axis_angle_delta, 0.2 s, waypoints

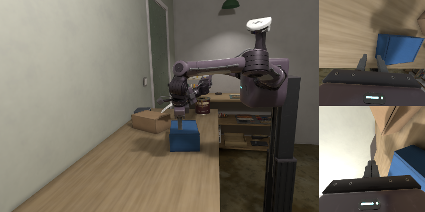R 541 -49 224, 87 39 -31, -34 2 -94, 0. L 533 315 186, -1 -30 -95, -2 -95 30, 30. Base. Camera 545 1281 519, 8 -97 -23, -100 -7 -5

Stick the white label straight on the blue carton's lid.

right position: -2.2 4.6 -0.6; rotation: -0.14 0.11 0.98 0.4; gripper: 0.0
left position: 0.0 0.1 -0.1
